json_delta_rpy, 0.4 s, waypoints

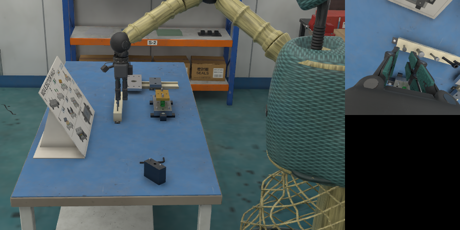R 814 -102 118, -1 0 -100, 23 -97 0, 27. Base. Camera 320 1801 922, 13 -90 -42, -99 -16 3

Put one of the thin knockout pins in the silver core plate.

{"arm": {"position": {"x": 0.7, "y": -0.9, "z": -24.4}, "rotation": {"roll": -0.2, "pitch": -0.5, "yaw": 0.0}}}
